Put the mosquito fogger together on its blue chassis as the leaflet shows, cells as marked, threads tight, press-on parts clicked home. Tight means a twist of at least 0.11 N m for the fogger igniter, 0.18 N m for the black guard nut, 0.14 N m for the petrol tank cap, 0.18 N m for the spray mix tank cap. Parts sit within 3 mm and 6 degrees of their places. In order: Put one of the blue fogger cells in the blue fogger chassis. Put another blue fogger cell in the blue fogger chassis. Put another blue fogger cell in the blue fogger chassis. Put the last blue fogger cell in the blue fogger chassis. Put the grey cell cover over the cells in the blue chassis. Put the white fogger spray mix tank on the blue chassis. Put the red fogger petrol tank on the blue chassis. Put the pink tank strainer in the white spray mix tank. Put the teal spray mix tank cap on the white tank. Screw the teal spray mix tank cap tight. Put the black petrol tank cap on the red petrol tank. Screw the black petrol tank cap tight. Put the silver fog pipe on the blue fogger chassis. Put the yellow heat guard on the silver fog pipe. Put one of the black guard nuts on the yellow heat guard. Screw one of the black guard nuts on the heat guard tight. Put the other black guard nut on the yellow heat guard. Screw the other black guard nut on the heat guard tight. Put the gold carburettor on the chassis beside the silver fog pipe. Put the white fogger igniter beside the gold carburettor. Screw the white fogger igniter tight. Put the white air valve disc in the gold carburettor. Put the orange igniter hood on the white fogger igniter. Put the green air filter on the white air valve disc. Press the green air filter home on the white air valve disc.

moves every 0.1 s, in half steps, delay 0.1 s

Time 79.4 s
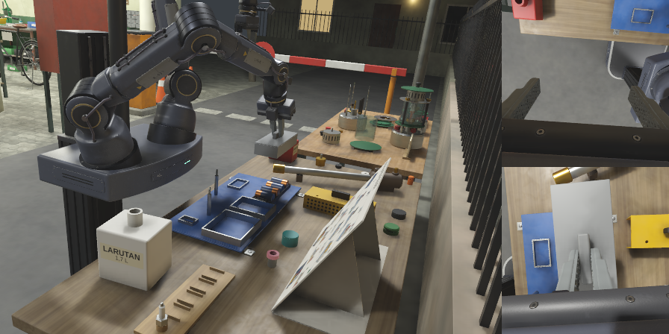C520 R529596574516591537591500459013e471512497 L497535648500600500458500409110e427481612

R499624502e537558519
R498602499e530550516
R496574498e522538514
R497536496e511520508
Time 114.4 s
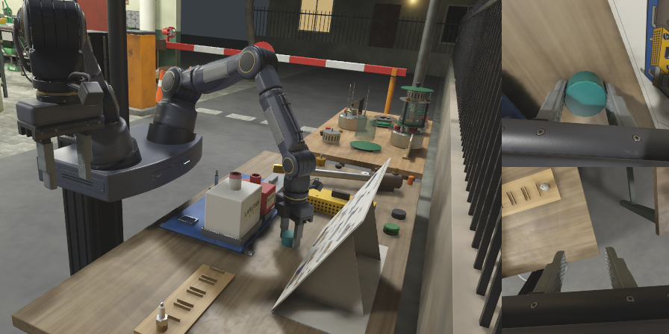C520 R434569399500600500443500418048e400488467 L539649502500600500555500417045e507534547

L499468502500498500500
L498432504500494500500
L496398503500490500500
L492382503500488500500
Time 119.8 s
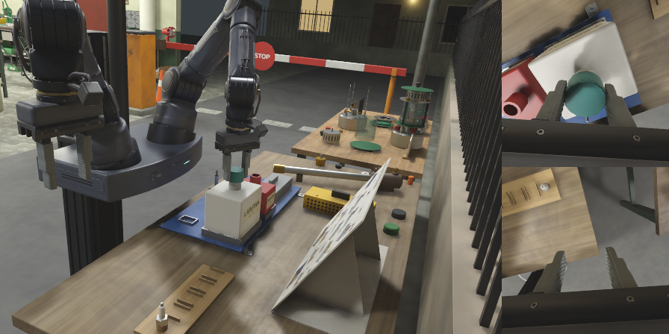C520 R434569399500600500443500418048e400488467 L498605506500600500418500443045e495500569

L498502504500612500500
L498502504500612500500
L498502504500612500500
L498502504500612500500
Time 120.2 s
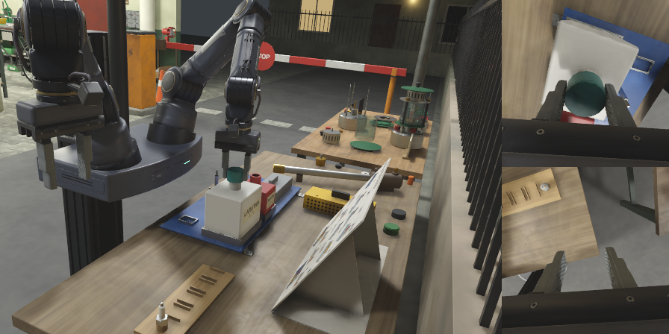C520 R434569399500600500443500418048e400488467 L498606506500600500405500530045e502504572

L501502503500614500500
L501502503500612500500e533532510
L499502502500612500500
L499502502500614500500
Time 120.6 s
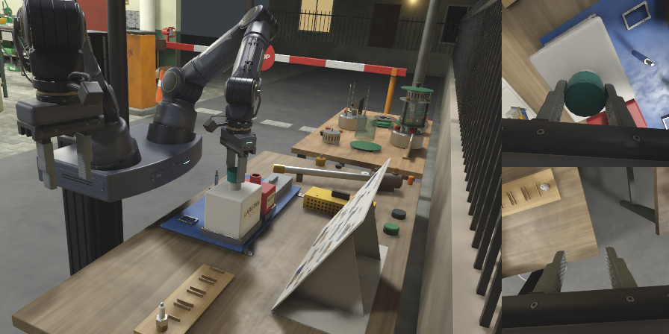C520 R434569399500600500443500418048e400488467 L498606506500600500457500590045e508510574

L499502502498614499500
L499502502498614499500
L499502502500612500500e526534507
L499502502500614500500
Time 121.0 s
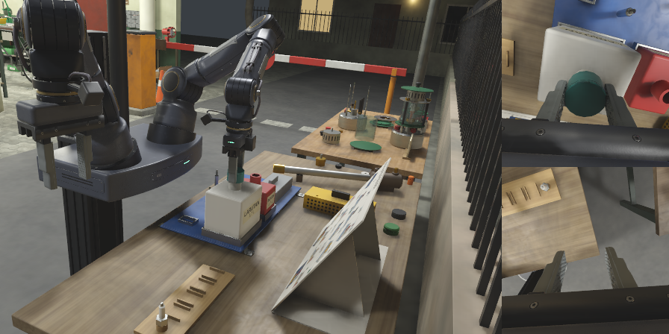C520 R434569399500600500443500418048e400488467 L498606506500600500536500593045e513515576

L499502502498612499500
L499502502498610499500
L499502502500610500500e520534506
L499502502500606500500
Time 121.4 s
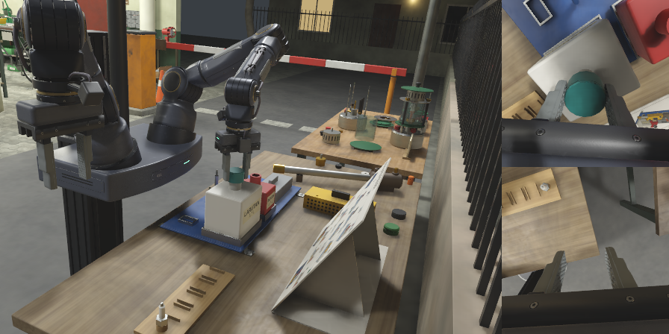C520 R434569399500600500443500418048e400488467 L498606506500600500589500547045e517521577

L499502502499568502500
hold
hold
hold
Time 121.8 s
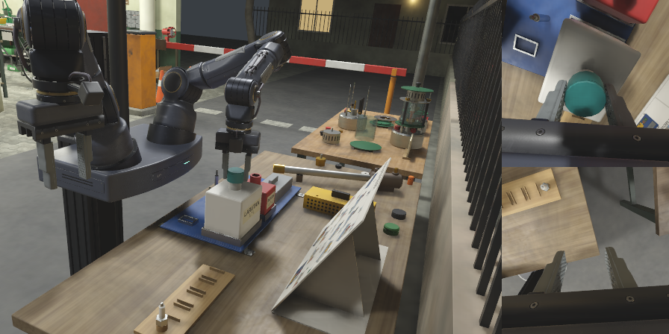C520 R434569399500600500443500418048e400488467 L498606506500600500599500488045e519525578

L497502501500500500515
hold
hold
hold
hold
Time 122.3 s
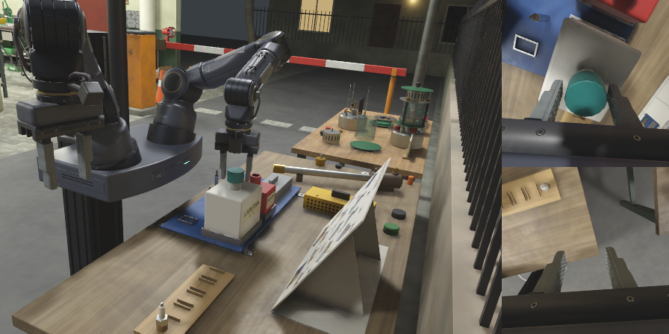C520 R434569399500600500443500418048e400488467 L498606506500600500599500488060e519525578

hold
L500496504498474499500
L500494504500428500500
L499494502500394500500e486474497
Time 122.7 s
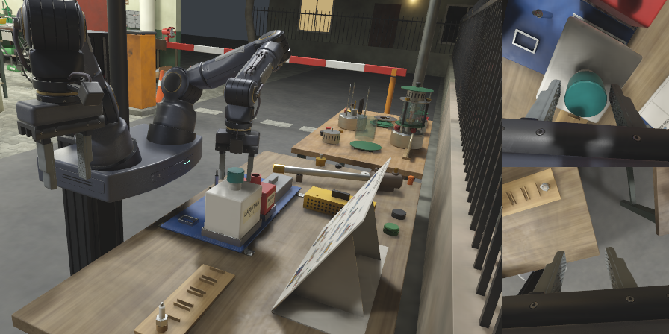C520 R434569399500600500443500418048e400488467 L498606506500600500600500502060e519525578

L499496502500384500500
L498498504500382500500
L499498502500380500500
L499498502500380500500e481474492
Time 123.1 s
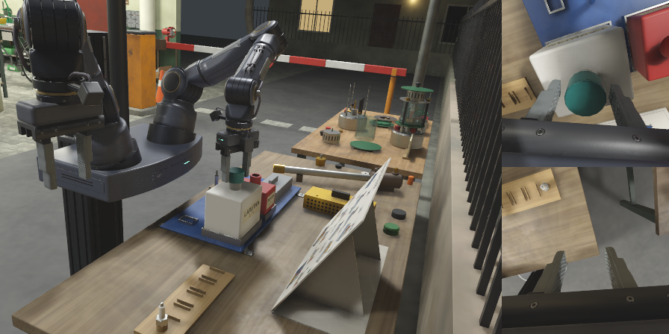C520 R434569399500600500443500418048e400488467 L498606506500600500565500576060e515519577

L499498502500380500500
L498498504500382500500
L499498502500382500500
L499498502500382500500
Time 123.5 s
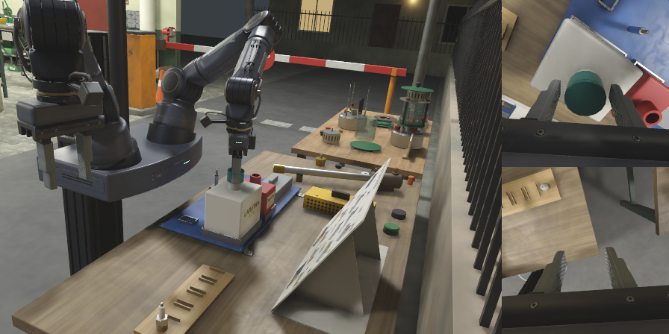C520 R434569399500600500443500418048e400488467 L498606506500600500494500600060e510512575

L501498503500380500500e474476489
L498498504500382500500
L498500504500382500500
L498500504500380500500
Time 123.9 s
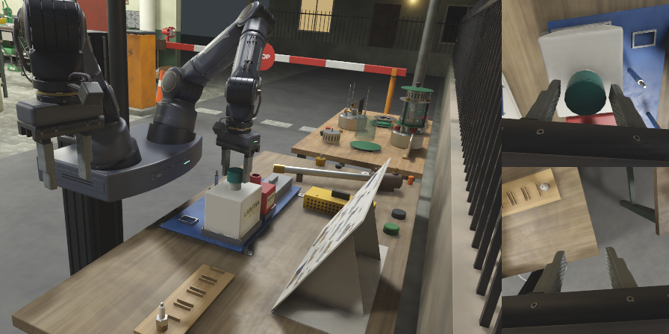C520 R434569399500600500443500418048e400488467 L498605506500600500420500560060e504507573

L499498502500382500500
L499498502500380500500e472482485
L501498503500382500500
L500498504500380500500
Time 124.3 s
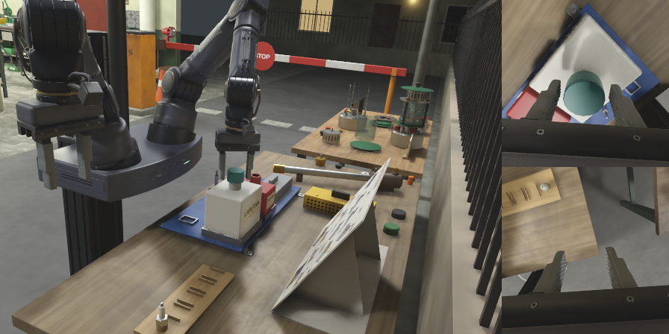C520 R434569399500600500443500418048e400488467 L498606506500600500406500466060e498501570

L499498502500382500500
L499500502500382500500
L499498502500382500500
L498498504500382500500
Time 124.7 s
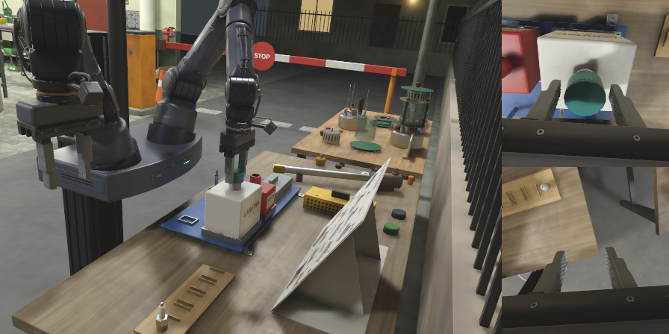C520 R434569399500600500443500418048e400488467 L498606506500600500465500406060e490497566

L498498504500382500500e468490483
L500498504500382500500
L501498503500380500500
L499498502500382500500
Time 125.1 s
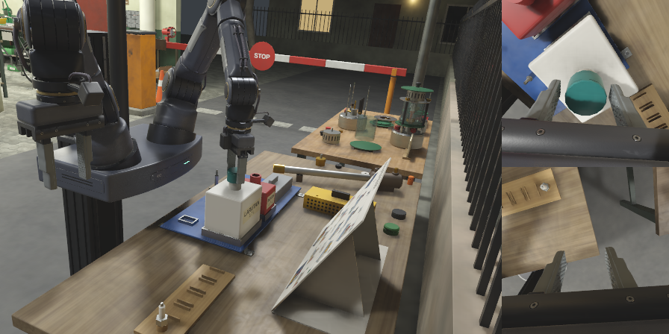C520 R434569399500600500443500418048e400488467 L498605506500600500549500413060e482495563

L499500502500380500500
L498500504501384498500
L498500504501384498500
L498500504500380500500e445500467
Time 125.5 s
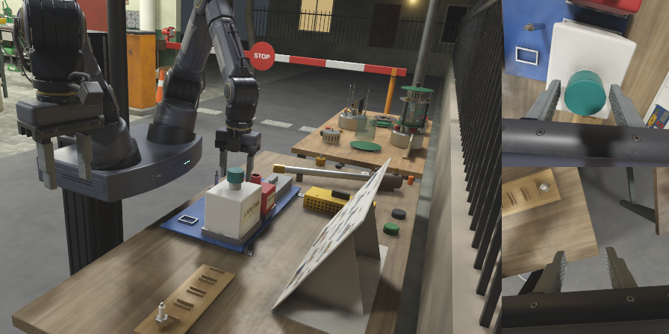C520 R434569399500600500443500418048e400488467 L498605506500600500596500471060e473493558

L500500504500382500500e418508450
L499498502500408500491e416514449
L498496499499454497500
hold
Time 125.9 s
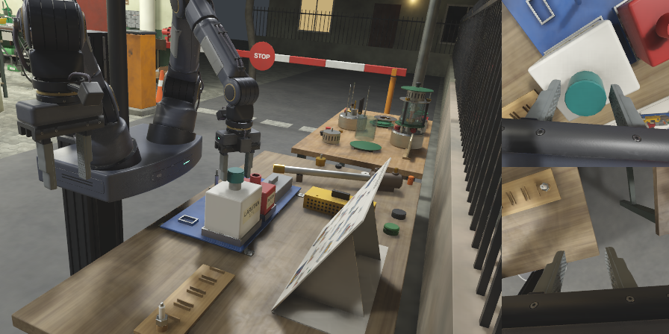C520 R434569399500600500443500418048e400488467 L498606506499600500587500550060e458495549

L502500505500500500491
hold
L498500504500500500491
hold
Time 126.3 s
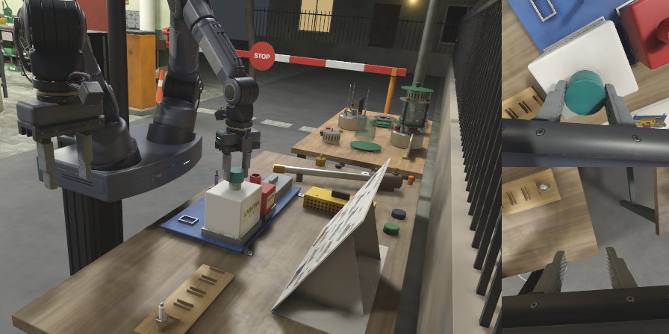C520 R434569399500600500443500418048e400488467 L498605506500600500584500554045e457495548

hold
L499500502500526500500e497502496
L498500504500570500500
L498500504500604500500
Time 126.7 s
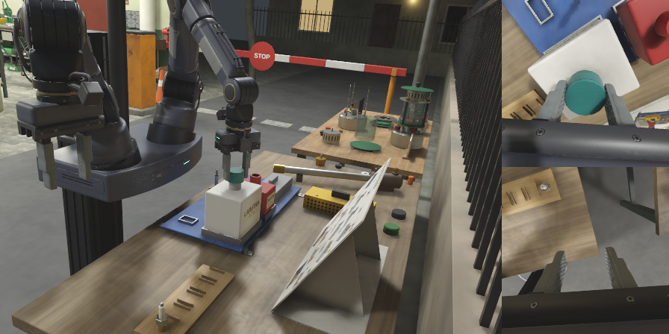C520 R434569399500600500443500418048e400488467 L498605506500600500590500543044e456495548

L499500502500614500500
L499500502500614500500
L499500502499614502500
L499500502500614500500
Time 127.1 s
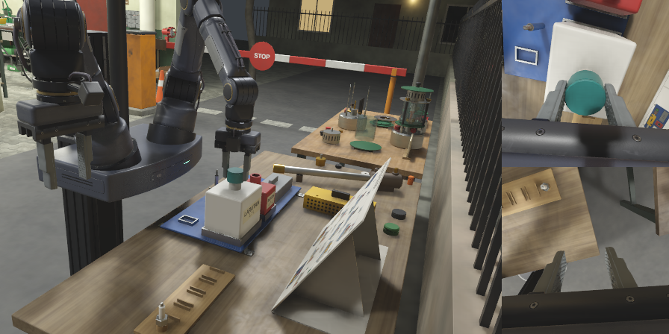C520 R434569399500600500443500418048e400488467 L498606506500600500596500472044e464493553

L499500502500614500500
L499500502499612502500
L498500504500612500500
L498500504500616500500
